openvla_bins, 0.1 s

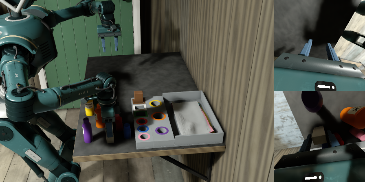R -106 148 1220, 3 86 50, -11 -50 86, 52. L -133 -210 1581, 3 87 50, -99 10 -11, 49. Base. Camera 1608, -3 -87 -50

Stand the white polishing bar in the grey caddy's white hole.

128 128 128 128 128 128 108 128 128 128 128 128 128 113 128 128 128
